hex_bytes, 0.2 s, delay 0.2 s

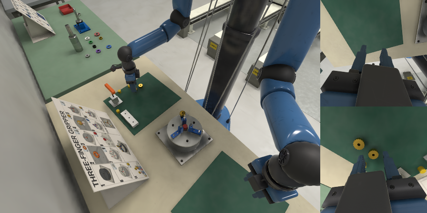R -184 715 648, 0 100 0, 6 0 -100, 44. L 246 540 90, 0 100 0, -26 0 97, 35. Base. Camera 763, -4 82 57, 100 5 0

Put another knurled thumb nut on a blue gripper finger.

80180282980A8007F7889800800800800800800A1E800800800
